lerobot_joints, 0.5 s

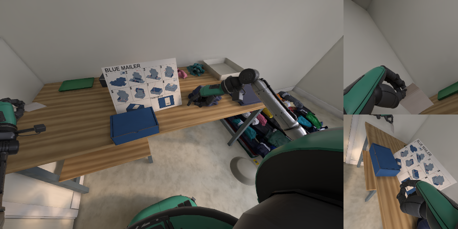R joints 3 52 13 116 78 -77 -29, 435 -312 951, 6 6 -100, 70 71 8, 0, tips 33 78 94, 29 109 121, 5 40 64, -10 38 59, -22 38 55. L joints 23 23 9 75 -21 3 40, 681 455 965, 87 18 -46, -45 -9 -89, 0, tips 15 -45 122, 24 -53 125, 6 -53 125, -10 -43 56, -22 -42 51. Torso joints 275. Base. Head -20 42. Camera 115 -30 1328, 63 -25 -74, -34 -94 3
{"right_j1.pos": 3.3, "right_j2.pos": 51.9, "right_j3.pos": 13.3, "right_j4.pos": 116.1, "right_j5.pos": 78.3, "right_j6.pos": -77.4, "right_j7.pos": -29.1, "right_grip.pos": 0, "right_thumb_x.pos": 32.9, "right_thumb_y.pos": 77.9, "right_thumb_z.pos": 94.2, "right_index_x.pos": 29.3, "right_index_y.pos": 109.3, "right_index_z.pos": 121.2, "right_middle_x.pos": 5.2, "right_middle_y.pos": 39.8, "right_middle_z.pos": 64.1, "right_ring_x.pos": -9.5, "right_ring_y.pos": 37.6, "right_ring_z.pos": 58.6, "right_little_x.pos": -21.9, "right_little_y.pos": 37.5, "right_little_z.pos": 54.6, "left_j1.pos": 23.1, "left_j2.pos": 22.5, "left_j3.pos": 9.0, "left_j4.pos": 75.3, "left_j5.pos": -21.4, "left_j6.pos": 3.0, "left_j7.pos": 40.0, "left_grip.pos": 0, "left_thumb_x.pos": 15.3, "left_thumb_y.pos": -44.5, "left_thumb_z.pos": 122.5, "left_index_x.pos": 23.8, "left_index_y.pos": -53.3, "left_index_z.pos": 124.6, "left_middle_x.pos": 5.8, "left_middle_y.pos": -53.0, "left_middle_z.pos": 124.7, "left_ring_x.pos": -9.8, "left_ring_y.pos": -43.0, "left_ring_z.pos": 56.0, "left_little_x.pos": -21.9, "left_little_y.pos": -42.0, "left_little_z.pos": 50.8, "t1.pos": 274.8, "forward.pos": 0.0, "left.pos": 0.0, "turn_left.pos": 0.0, "pan.pos": -20.1, "tilt.pos": 42.5}

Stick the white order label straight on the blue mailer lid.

{"right_j1.pos": 3.6, "right_j2.pos": 52.0, "right_j3.pos": 13.0, "right_j4.pos": 115.9, "right_j5.pos": 78.3, "right_j6.pos": -77.4, "right_j7.pos": -29.0, "right_grip.pos": 0, "right_thumb_x.pos": 32.9, "right_thumb_y.pos": 77.9, "right_thumb_z.pos": 94.2, "right_index_x.pos": 29.2, "right_index_y.pos": 109.4, "right_index_z.pos": 121.1, "right_middle_x.pos": 5.2, "right_middle_y.pos": 39.8, "right_middle_z.pos": 64.1, "right_ring_x.pos": -9.5, "right_ring_y.pos": 37.6, "right_ring_z.pos": 58.5, "right_little_x.pos": -21.7, "right_little_y.pos": 37.5, "right_little_z.pos": 55.0, "left_j1.pos": 23.3, "left_j2.pos": 22.5, "left_j3.pos": 9.0, "left_j4.pos": 74.9, "left_j5.pos": -21.5, "left_j6.pos": 3.1, "left_j7.pos": 39.9, "left_grip.pos": 0, "left_thumb_x.pos": 20.9, "left_thumb_y.pos": -79.1, "left_thumb_z.pos": 100.9, "left_index_x.pos": 18.8, "left_index_y.pos": -32.9, "left_index_z.pos": 113.4, "left_middle_x.pos": 4.0, "left_middle_y.pos": -31.2, "left_middle_z.pos": 110.7, "left_ring_x.pos": -10.1, "left_ring_y.pos": -42.4, "left_ring_z.pos": 55.9, "left_little_x.pos": -21.4, "left_little_y.pos": -41.5, "left_little_z.pos": 51.1, "t1.pos": 274.8, "forward.pos": 0.0, "left.pos": 0.0, "turn_left.pos": 0.0, "pan.pos": -20.1, "tilt.pos": 42.5}
